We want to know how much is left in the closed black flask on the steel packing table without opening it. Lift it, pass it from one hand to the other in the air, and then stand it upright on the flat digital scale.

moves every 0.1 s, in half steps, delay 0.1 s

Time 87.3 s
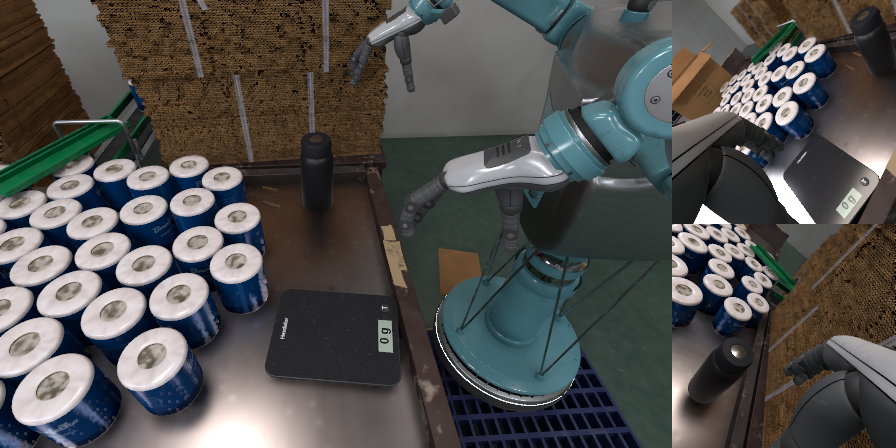C543 R525571429500600500404500528096t515488623i521606624m504606625e579529490 L540577325500600500596500472096t515512623i521394624m504394625e610571284

hold
R499506503497502503500 L494504502504498500500
R498514505491508508500 L484508504513496499500
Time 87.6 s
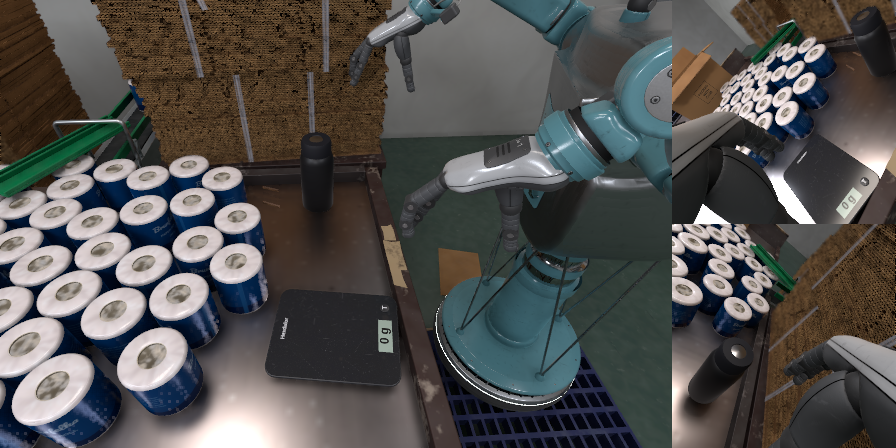C543 R525571429500600500404500528096t515488623i521606624m504606625e579529490 L539577325500600500596500472096t515512623i521394624m504394625e610571284

R495524509483514512500 L475516508523494497500
R493534509478518516500 L466522512529492496500
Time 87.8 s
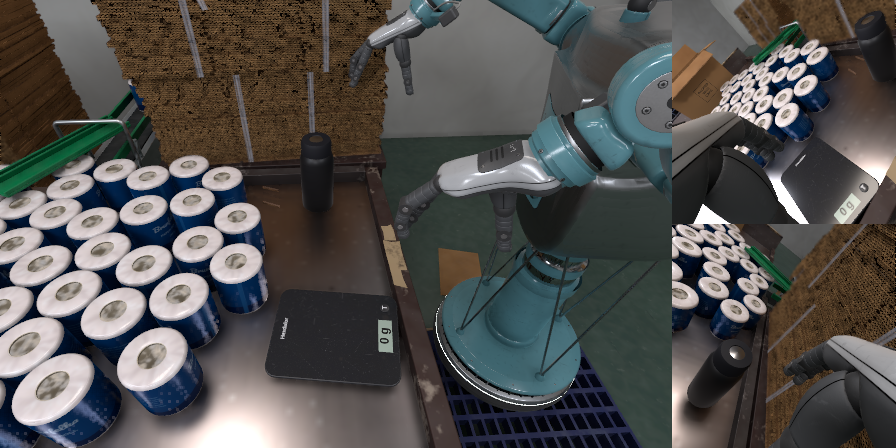C543 R525573430496600496405498531096t515488623i521606624m504606625e579530491 L537578326500600506597501474096t515512623i521394624m504394625e610571284

R492540512476520519500 L460524513533490497500
R491540510474522522500 L458524514536490498500
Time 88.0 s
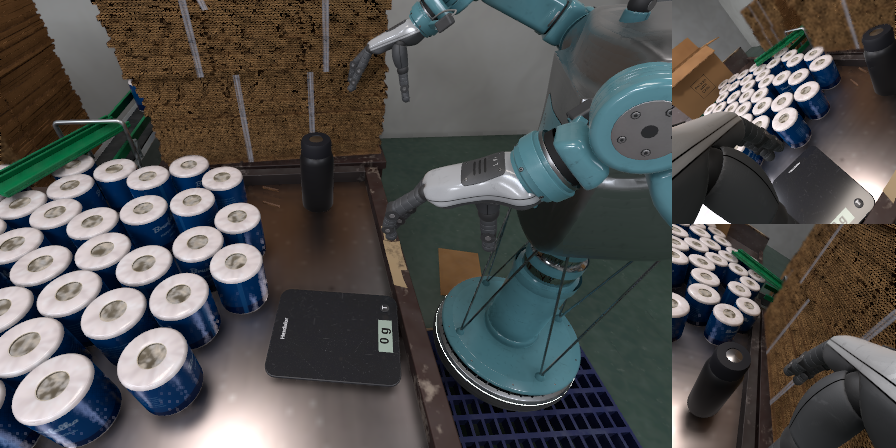C543 R524577430490599488408495538096t515488623i521606624m504606625e579532494 L534580328502599517597502477096t515512623i521394624m504394625e610572284

R491540510474522522500 L459526515536490498500
R491540510474522520500 L460528517536490498500
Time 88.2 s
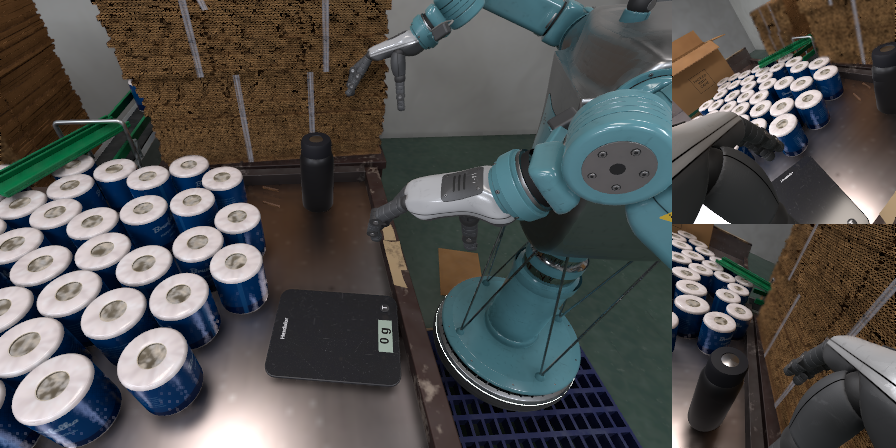C543 R523581431480596480412491546096t515488623i521606624m504606625e579536498 L529583330502595530598504481096t515512623i521394624m504394625e610572284

R489540509474522520500 L460528519536492498500
R489540509474522520500 L462526518533492497500
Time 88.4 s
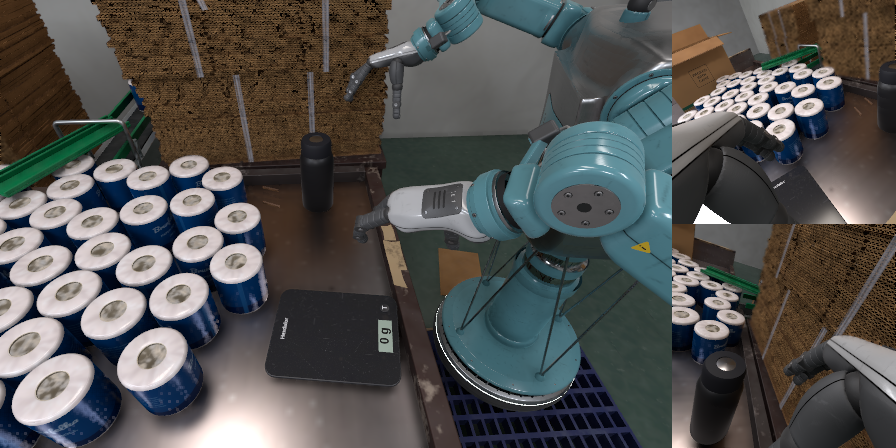C543 R521585432472592473416490554096t515488623i521606624m504606625e579540501 L525585332502591542599505485096t515512623i521394624m504394625e610573284

R489540505474522522500 L463528520533490497500
R487540505474522522500 L464528522536490498500e494498501
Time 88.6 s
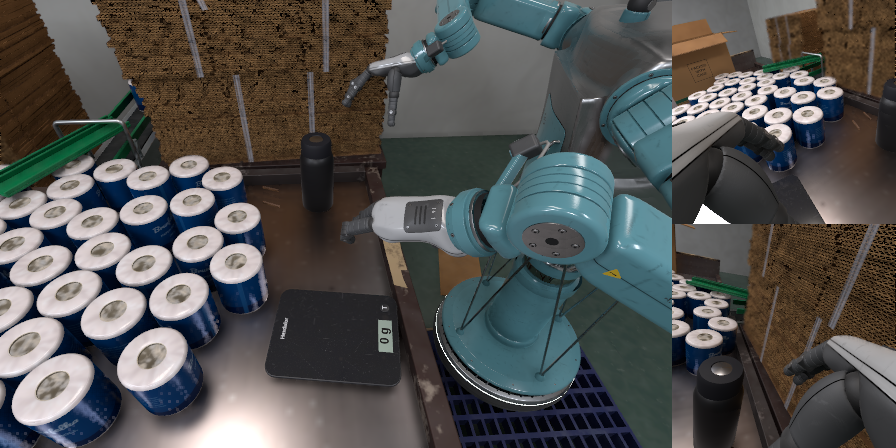C543 R520589433463587467422489561096t515488623i521606624m504606625e579544502 L521588335502585553599505488096t515512623i521394624m504394625e609574284

R486540504474520520500 L466528521536490498500
R484540503474522520500 L466530523535490496500
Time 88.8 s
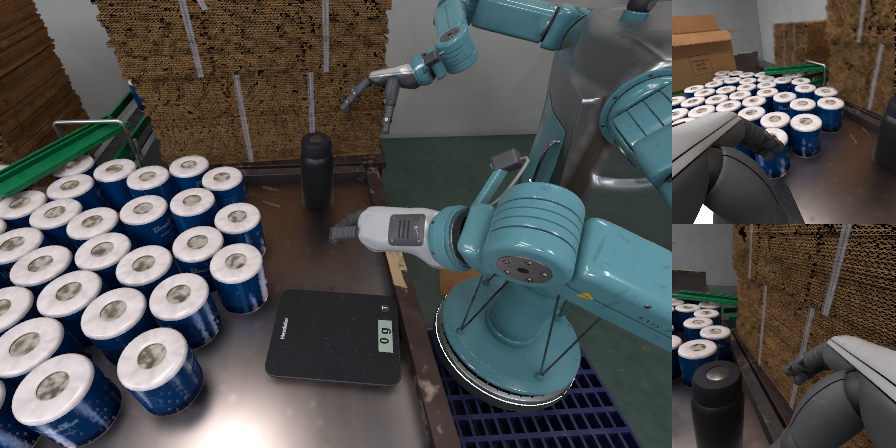C543 R518593433453580463427489568096t515488623i521606624m504606625e578549503 L517591337501577563600505492096t515512623i521394624m504394625e608574284

R482540499474522522500 L468530527535490496500
R481538495474522522500 L471530528534490498500
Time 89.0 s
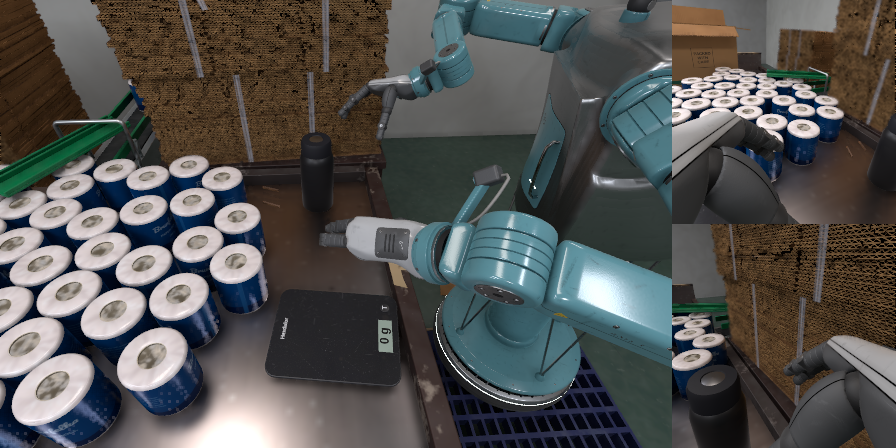C543 R516597433445573460434491574096t515488623i521606624m504606625e577554503 L514593340500569573600504496096t515512623i521394624m504394625e607574284

R478536494472522521500 L474530531534490498500
R477534492474522520500 L478528535535490496500
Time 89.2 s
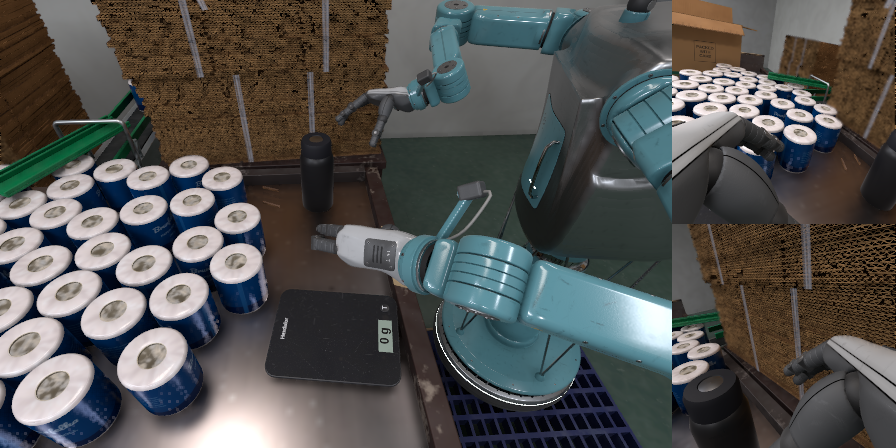C543 R514600432436564458440493580096t515488623i521606624m504606625e577560502 L511596344498559581600503500096t515512623i521394624m504394625e606574285

R479528492477518518500e492524471 L484526533531490496500
R483520490483514516500e489494468 L491520525523492499500
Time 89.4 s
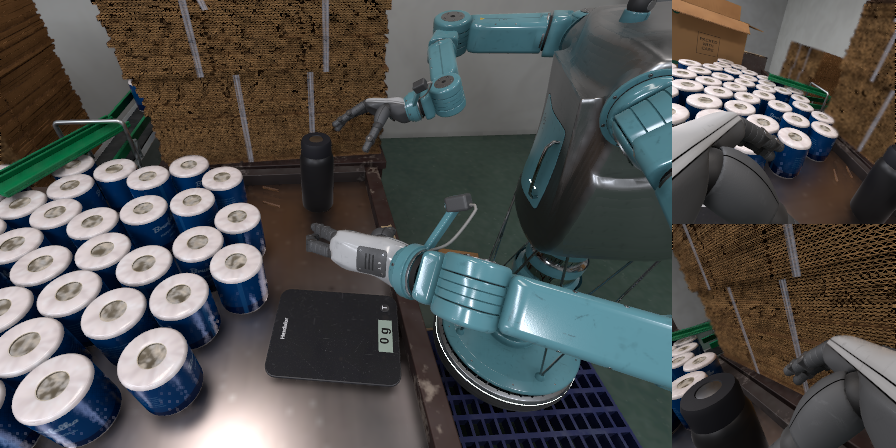C543 R511604432429556457447497585096t515488623i521606624m504606625e576566499 L509599348496549587600501504096t515512623i521394624m504394625e604576285

R489508494489510509500e492486475 L496512517515496500500
Re497492488
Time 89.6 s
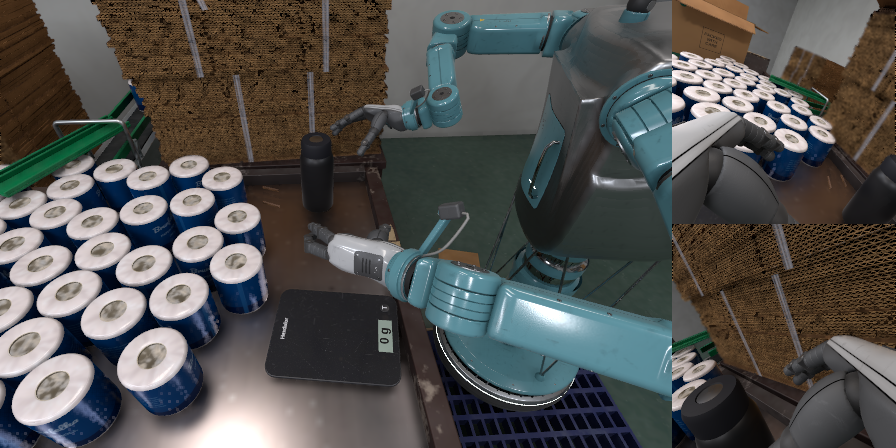C543 R509605431424549458451499587096t515488623i521606624m504606625e575566496 L508600350494542591600500506096t515512623i521394624m504394625e603577285

hold
R500502500
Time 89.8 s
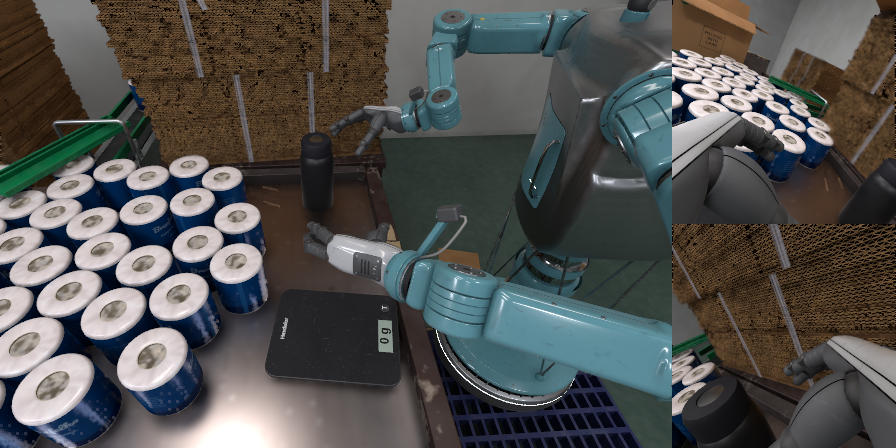C543 R509605431423548458452500588096t515488623i521606624m504606625e575565495 L507600351494540591600500507096t515512623i521394624m504394625e603578286

hold
R497504497
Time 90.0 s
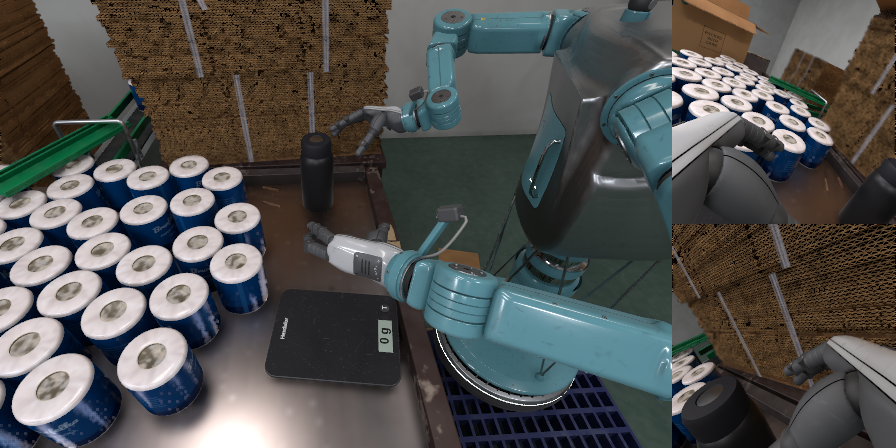C543 R509605431423549458452500588096t515488623i521606624m504606625e575565495 L508600351494541591600500507096t515512623i521394624m504394625e603578286

R485512491
R469524483e493506473
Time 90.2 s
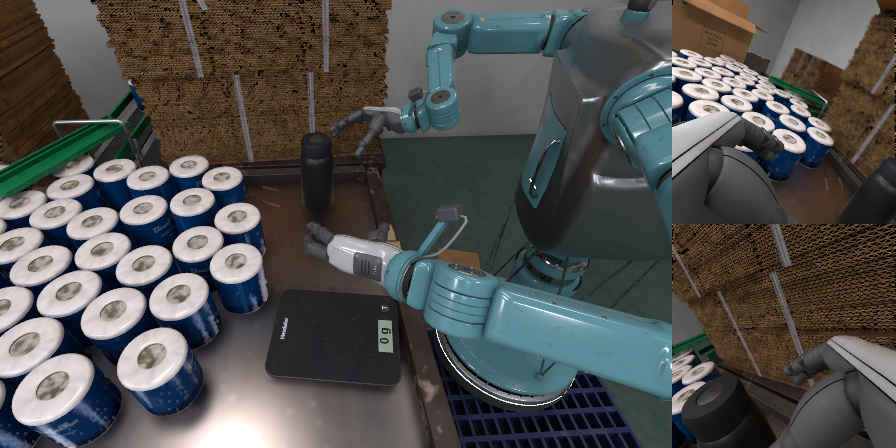C543 R508606430423549458452500588096t515488623i521606624m504606625e575565494 L508600351494541591600500507096t515512623i521394624m504394625e603578286

R449536472e490510452
R438540466501498502500e491516443
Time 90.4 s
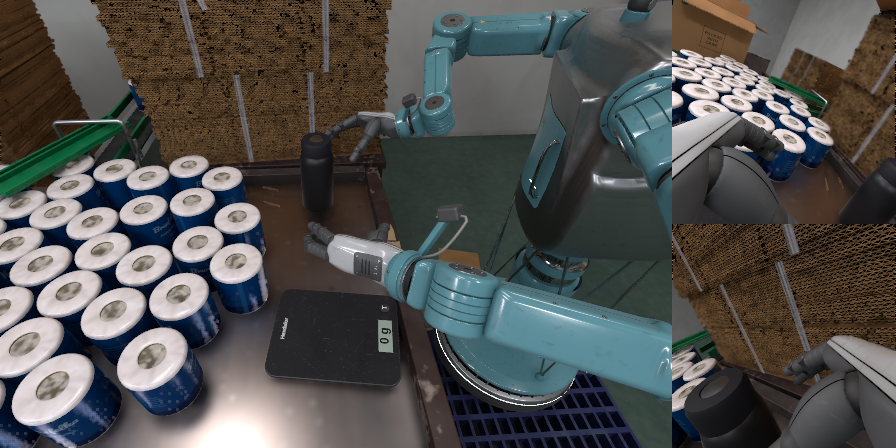C543 R504609428423549458452500588096t515488623i521606624m504606625e574566492 L508600351494541591600500507096t515512623i521394624m504394625e603578286

R444538470e494520446
R455532476
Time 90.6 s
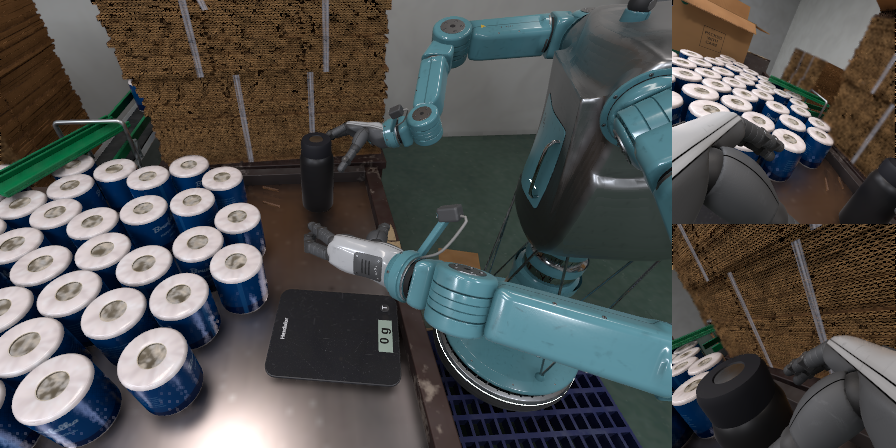C543 R497613424423548458451500587096t515488623i521606624m504606625e573567486 L508600351494541591600500507096t515512623i521394624m504394625e603578286

R466522482
R477514486
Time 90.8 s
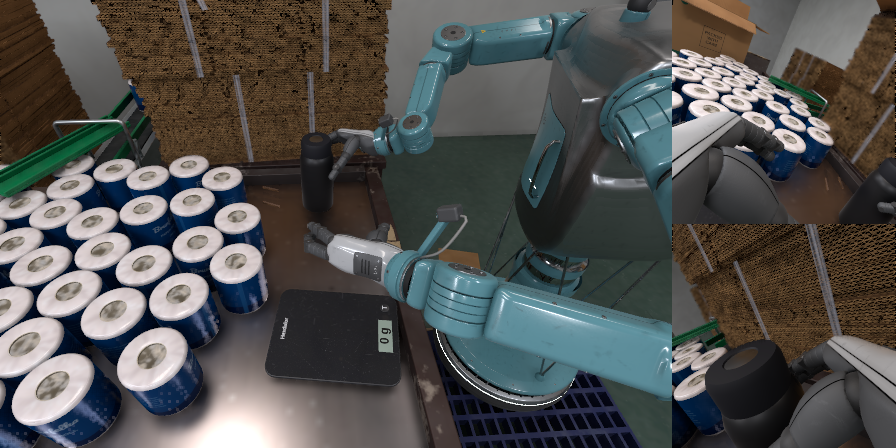C543 R493616422423548458451500587096t515488623i521606624m504606625e573570481 L508600351494541591600500507096t515512623i521394624m504394625e603578286

R489506494
hold
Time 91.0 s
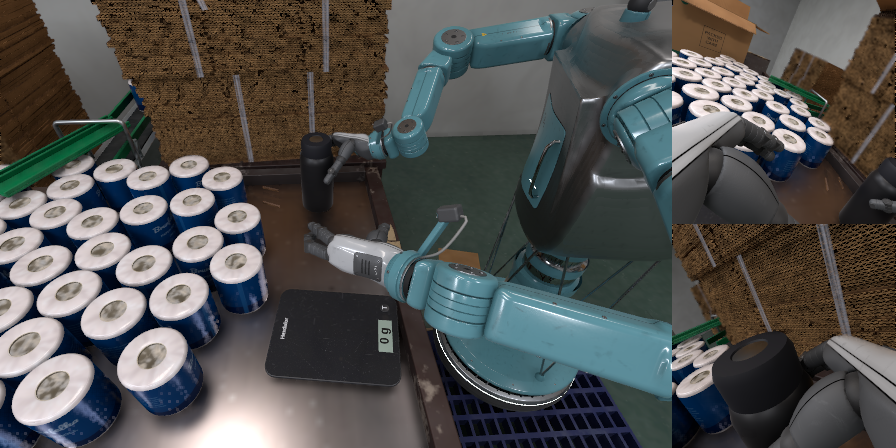C543 R491617421424548457451500587096t515488623i521606624m504606625e573571478 L508600351494541591600500506096t515512623i521394624m504394625e603578286

hold
Rt500503501i500497501m500497500
Rt500505501i500495501m500495500
Rm500495500
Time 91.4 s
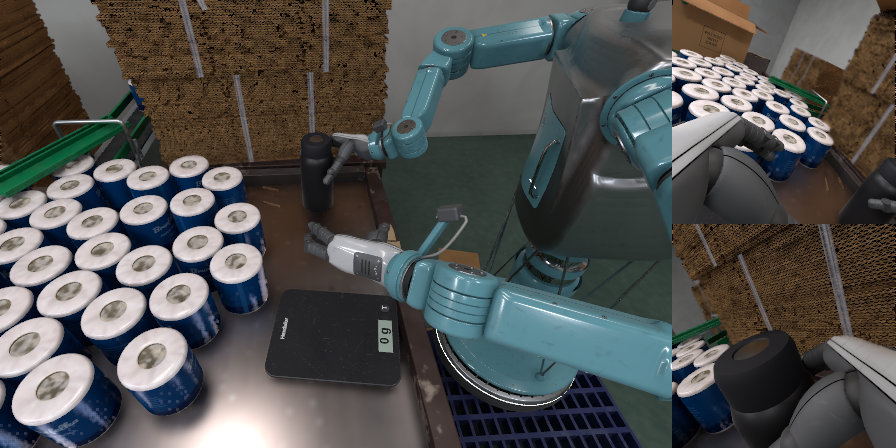C543 R491617421423548457451500587096t515488623i521605624m504606625e573571477 L508600351494541591600500506096t515512623i521394624m504394625e603578286

Rt500505501i500494500m500495500
Rt500506500i500495500m500495500
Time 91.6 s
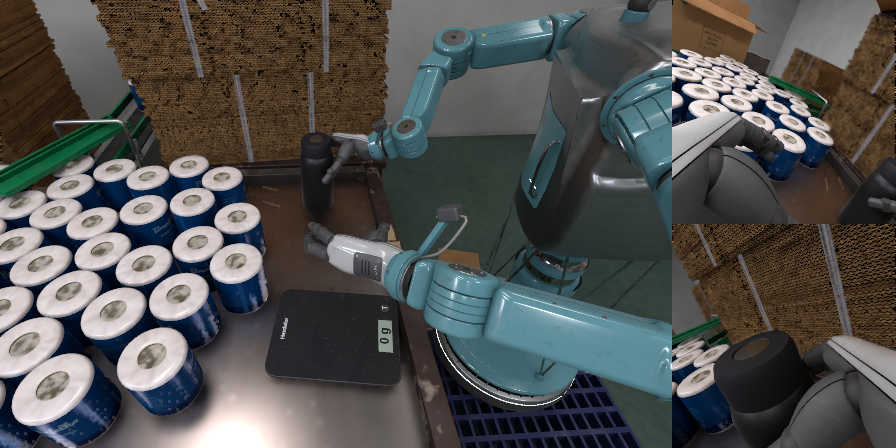C543 R491617421423548458451500587094t515492624i521601625m504602625e573571477 L508600351494541591600500506096t515512623i521394624m504394625e603578286

Ri500495500m500495500
Rt500504500i500495500m500495500
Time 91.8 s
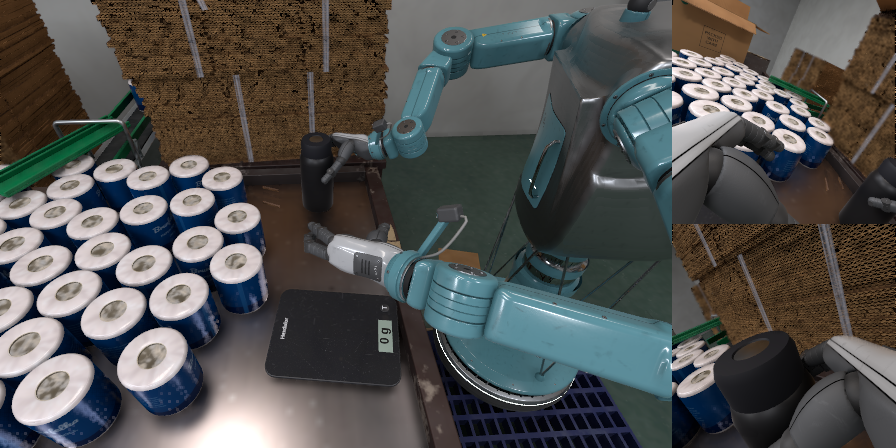C543 R491617421423548458451500587088t515495625i521597625m504599625e573571477 L508600351494541591600500506096t515512623i521394624m504394625e603578286

Rt500504500i500495500m500495500
Rt500505500i500495500m500495500
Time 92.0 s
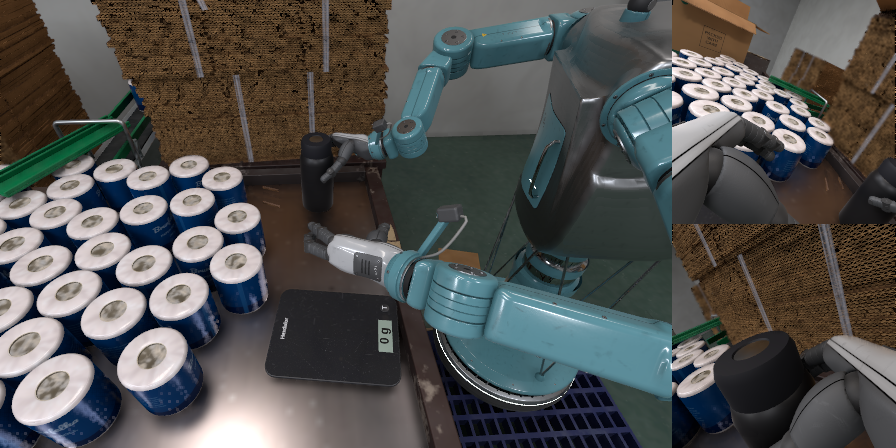C543 R491617421423548458451500587082t515498624i521594625m504596625e573571477 L508600351494541591600500506096t515512623i521394624m504394625e603578286

Ri500495500m500495500
Rt500505500i500495500m500495500
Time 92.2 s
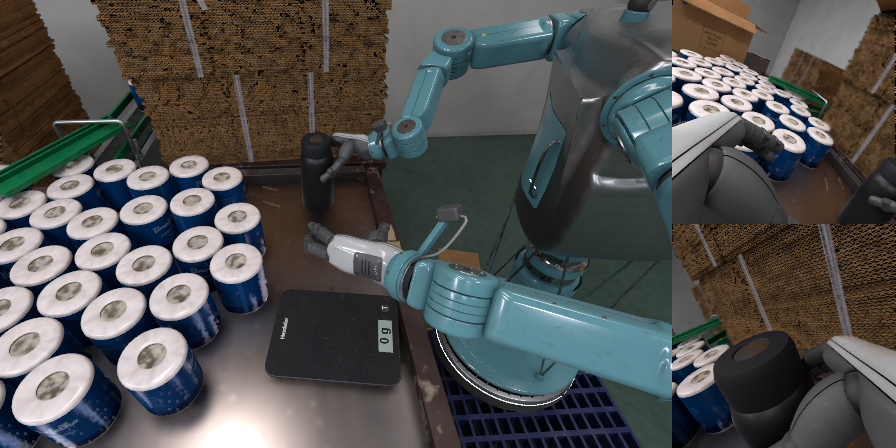C543 R491617421423548458451500587076t515501624i521591625m504593625e573571477 L508600351494541591600500506096t515512623i521394624m504394625e603578286

Rt500499500i500501500m500495500
Rt500510501i500494501m500497500
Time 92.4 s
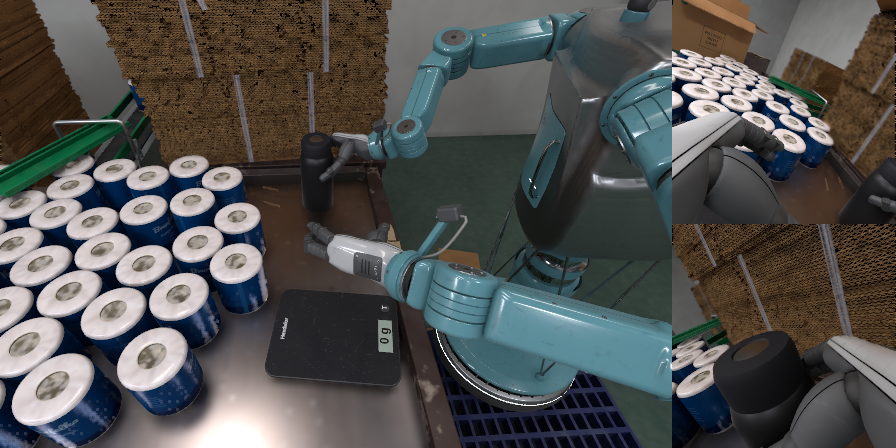C543 R491617421423548458451500587073t515502624i521590625m504591625e573571477 L508600351494541591600500506096t515512623i521394624m504394625e603578286

Rt501528498i500483499m500492499
Rt502544493i499472497m500487498
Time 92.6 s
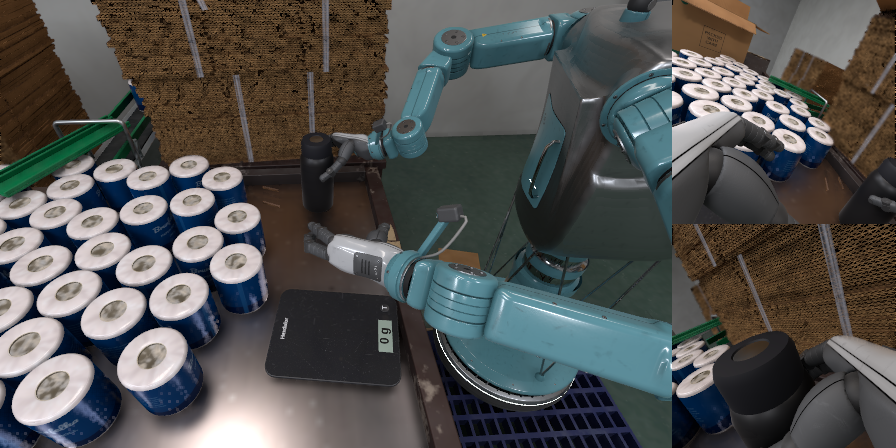C543 R491617421423548458451500587073t515502624i521590625m504590625e573571477 L508600351494541591600500506096t515512623i521394624m504394625e603578286

Rt503545491i499471496m500485498
R500496500t503545490i499470496m500484498
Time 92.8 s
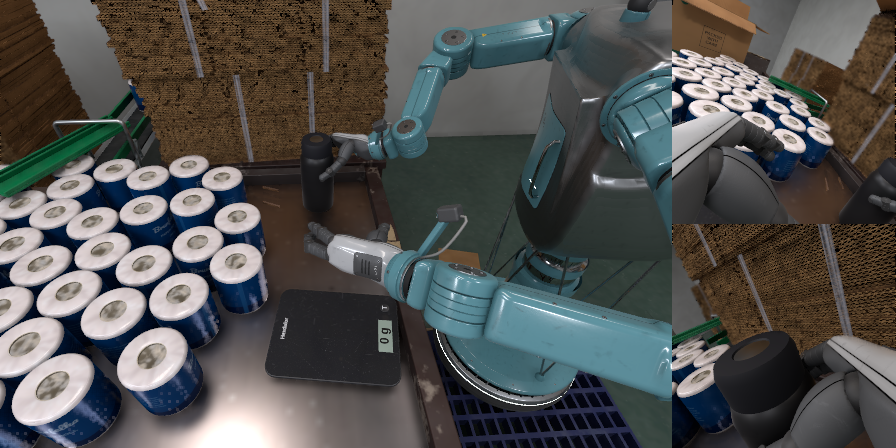C543 R491617421423548457451500587069t515505625i521589625m504590625e573571477 L508600351494541591600500506096t515512623i521394624m504394625e603578286

R501482497m500483498
R502462488e500492504
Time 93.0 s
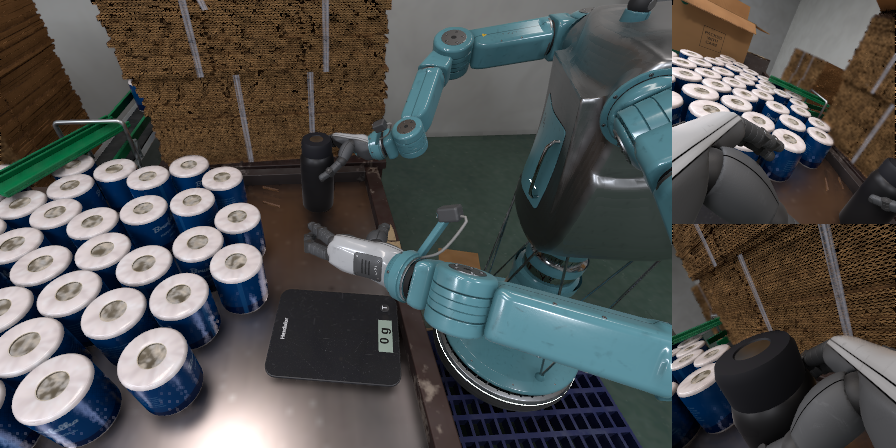C543 R491617421423548458451500587068t515506625i521589625m504590625e573571477 L508600351494541591600500506096t515512623i521394624m504394625e603578286

R507440471500494500500e500490504
R518434451500484500500e497488503
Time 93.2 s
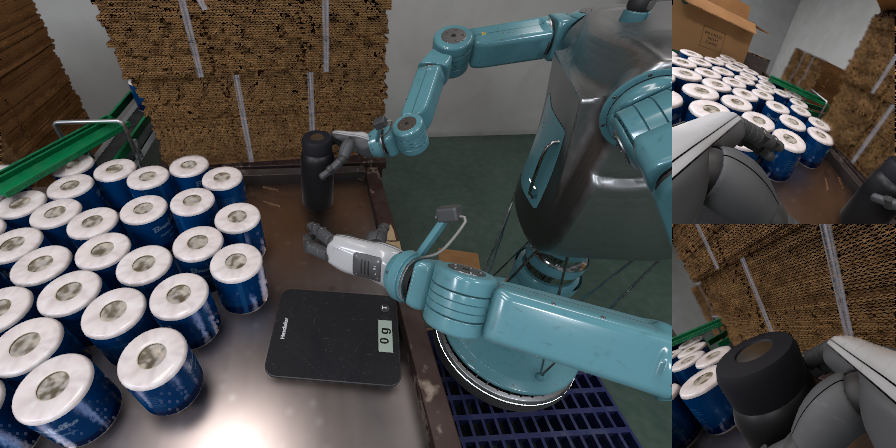C543 R491614420423548458451500587068t513506624i521589625m504590625e572570477 L507601351494541591600500506096t515512623i521394624m504394625e603578286

R521438432500474500500e497484497
R525452420500468500500e499490492
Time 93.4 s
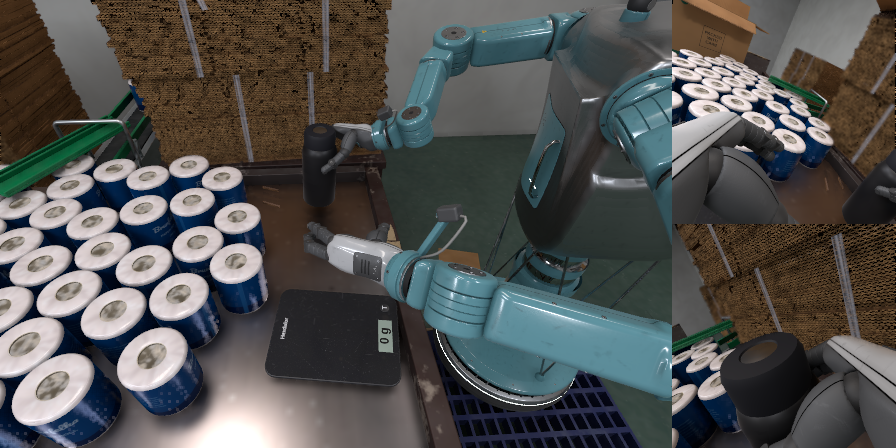C543 R492607415426549454447500585067t513507624i521588625m504590625e572569478 L508600351494541591600500506096t515512623i521394624m504394625e603578286

R525462411498466501500
R527472410498464501500t506542491i500470496e498498481
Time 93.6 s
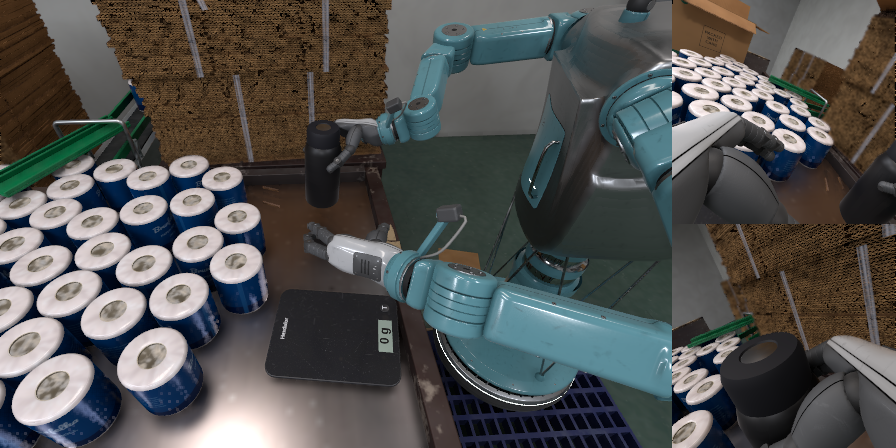C543 R495603406432549446438500578067t513507624i520588625m504590625e572568477 L507600351494541591600500506096t515512623i521394624m504394625e603578286

R526478408500464500500e500502474
R527484410500466500500e500504470
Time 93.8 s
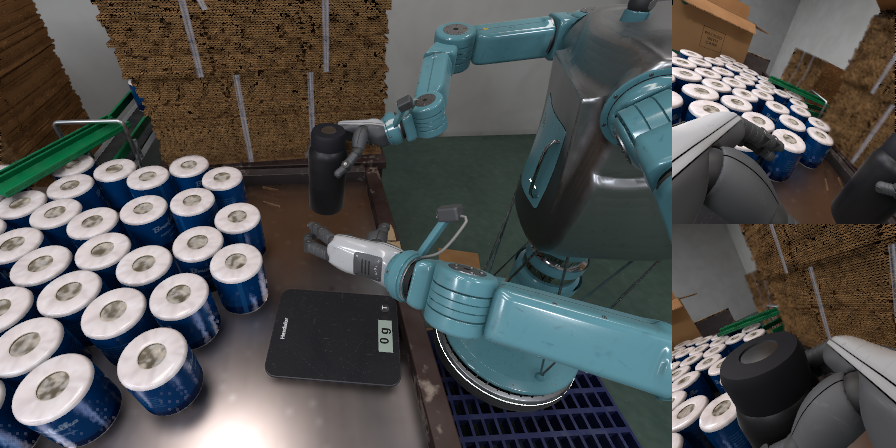C543 R498600397439548437429500570067t513507624i521588625m504590625e572568475 L508600351494541591600500506096t515512623i521394624m504394625e603578286

R526488413500468500500e504514468
R525494422500470500500e504516468
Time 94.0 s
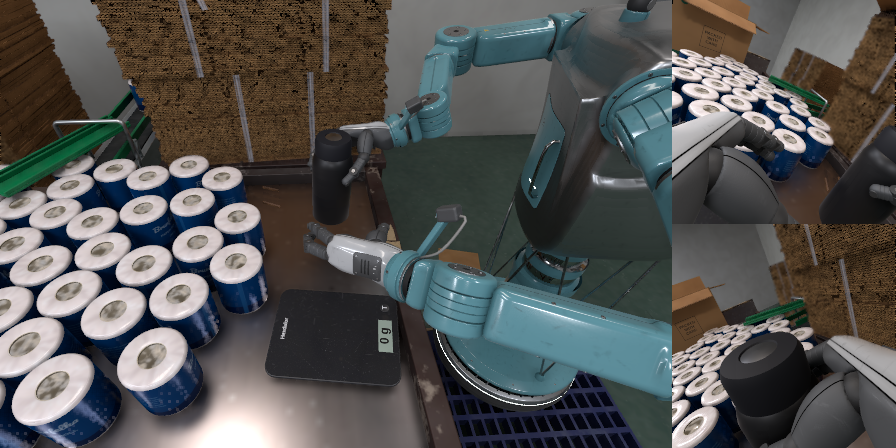C543 R501598387447549430420500561067t514507624i521588625m504590625e572568471 L507600351494541591600500506096t515512623i521394624m504394625e603578286

R517494438500476500500
R513496455500482500500
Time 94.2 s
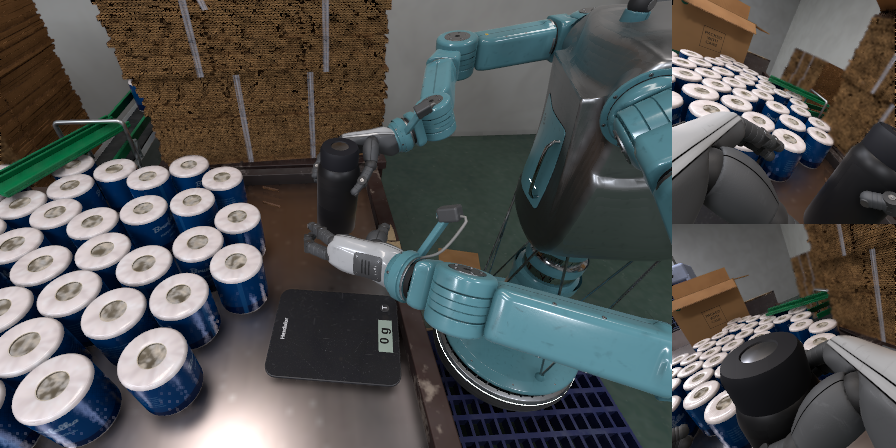C543 R503598378455549425414500552067t514507624i521588625m504590625e573570468 L508600351494541591600500506096t515512623i521394624m504394625e603578286

R508496477t506543491
hold
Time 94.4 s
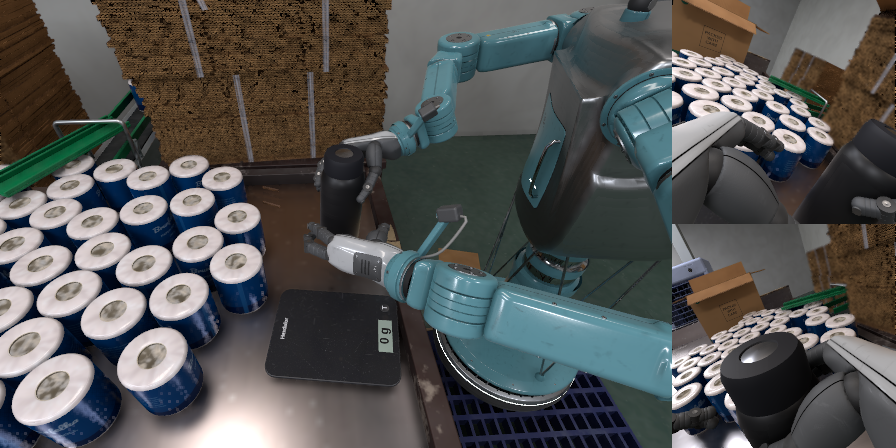C543 R505597373460549422411500546067t514507624i521588625m504590625e573570466 L508600351494541591600500506096t515512623i521394624m504394625e603578286

hold
hold
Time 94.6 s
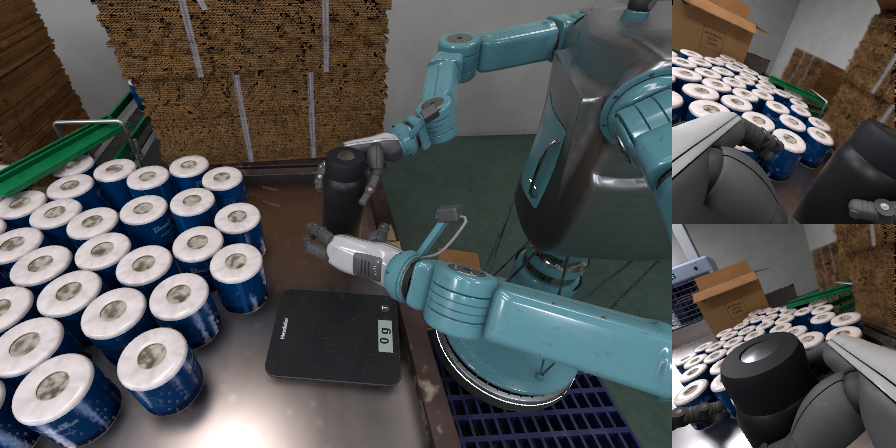C543 R505597372461549422410500544067t514507624i521588625m504590625e573570465 L507600351494541591600500506096t515512623i521394624m504394625e603578286

L502500504
L500508520
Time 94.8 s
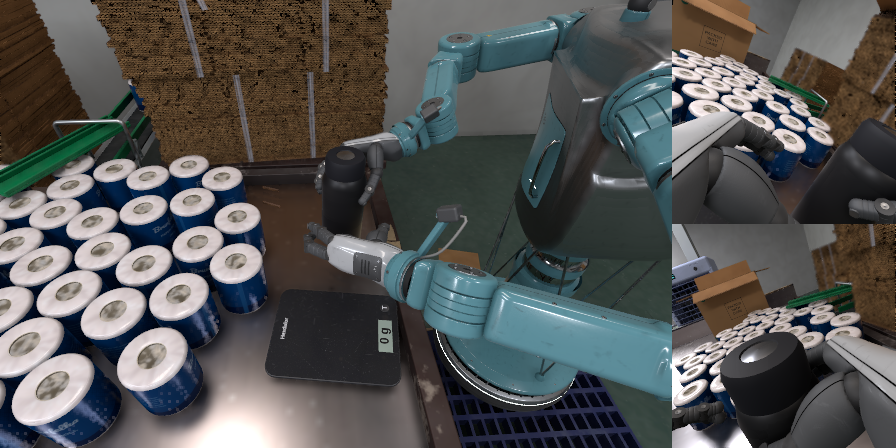C543 R505597372461549422410500545067t514507624i521588625m504590625e573570465 L508600351494541591600500506096t515512623i521394624m504394625e603578286

L498520540
L494530563501500497500
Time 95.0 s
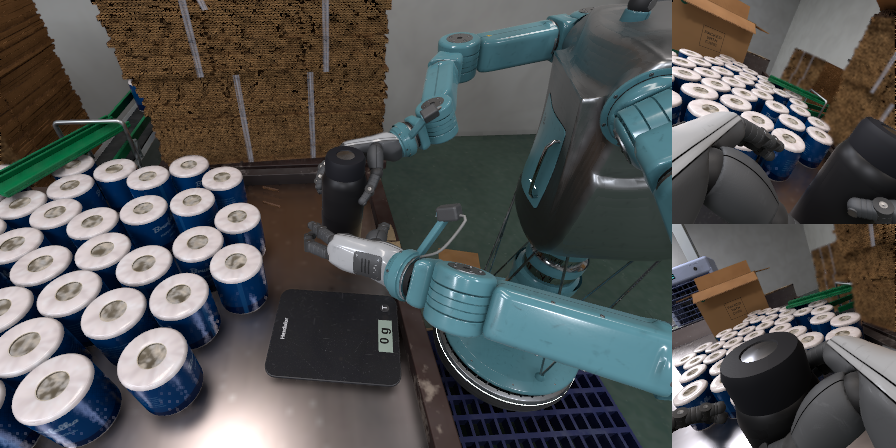C543 R505597372461549422411500545067t514507624i521588625m504590625e573570465 L508601352494541591600500506096t515512623i521394624m504394625e603578286

L494534579
L495530570
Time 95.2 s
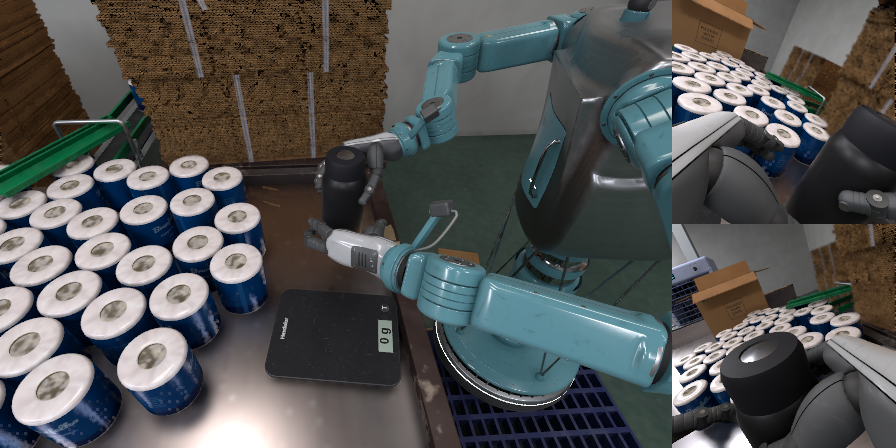C543 R505597372461549422411500545067t514507624i521588625m504590625e573570465 L507604359495540591600499506096t515512623i521394624m504394625e599576286

L495524554
L496520541
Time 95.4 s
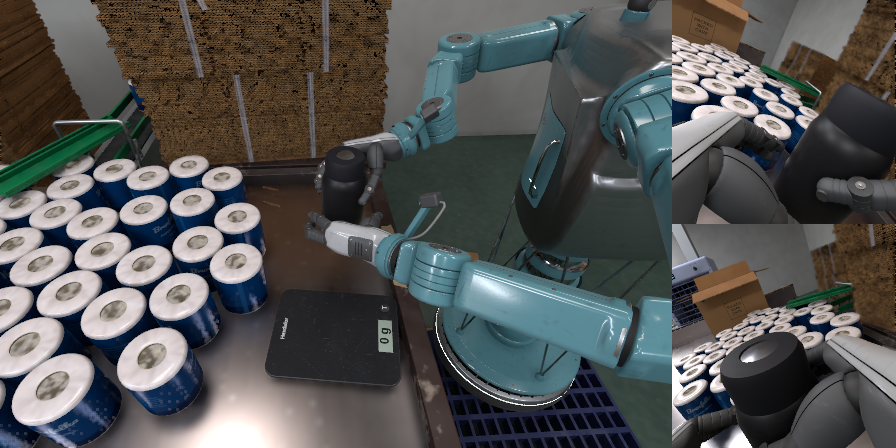C543 R505597372461549422411500545067t514507624i521588625m504590625e573570465 L506608366495540591600499506096t515512623i521394624m504394625e593573287

L499516533
Rt507543491 L500512522
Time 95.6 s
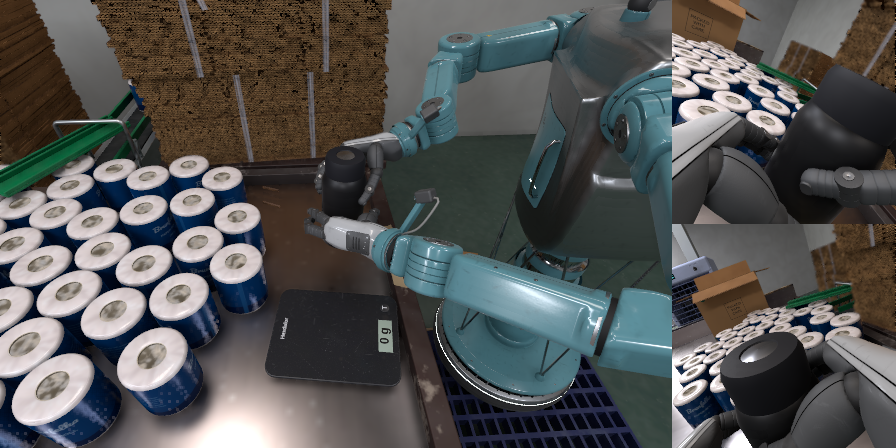C543 R505597372461549422411500545067t514507624i521588625m504590625e573570465 L506610371495540591600499506096t515512623i521394624m504394625e589572288

hold
hold
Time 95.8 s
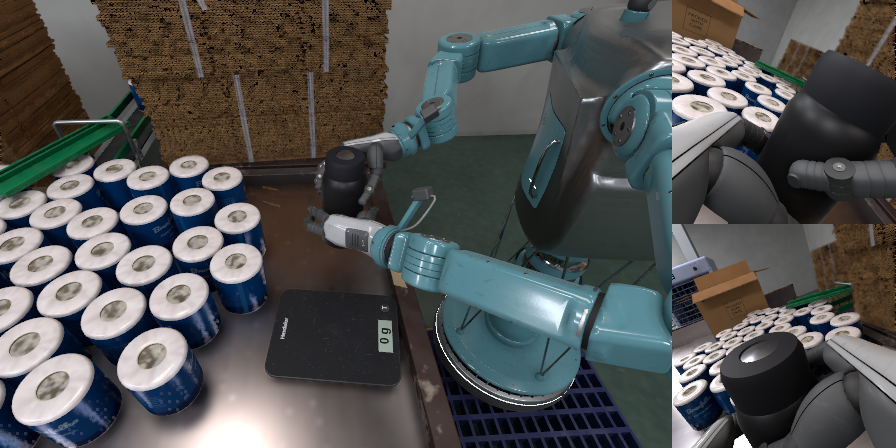C543 R505597372461549422411500545067t515507624i521588625m504590625e573570465 L506611373494540591600499506096t515512623i521394624m504394625e587572289

hold
hold
